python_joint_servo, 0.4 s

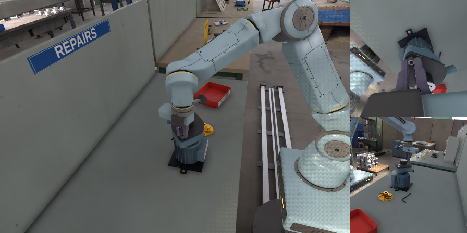R joints 16 29 46 96 -43 76 -61, 535 139 187, 0 1 -100, 97 -25 -1, 11. Torso joints 413. Camera 388 629 648, 26 -75 -61, -96 -29 -6
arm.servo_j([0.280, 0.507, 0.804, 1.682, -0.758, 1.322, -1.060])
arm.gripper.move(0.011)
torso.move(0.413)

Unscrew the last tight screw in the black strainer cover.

arm.servo_j([0.385, 0.561, 0.970, 1.685, -0.877, 1.364, -1.860])
arm.gripper.move(0.008)
